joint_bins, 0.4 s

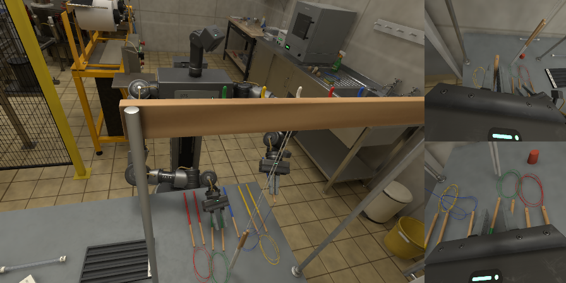R joints 50 8 -82 95 8 -78 -112, 604 44 69, 80 13 -58, 16 -99 0, 30. L joints 93 50 -85 125 -59 -41 -44, 611 224 281, 81 -24 -54, -28 -96 -1, 8. Torso joints 692. Base. Camera 1032 -205 922, -73 26 -63, 23 96 12

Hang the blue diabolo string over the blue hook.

134 86 114 83 140 108 148 71 144 146 146 132 148 145 103 1 128 128 128 128
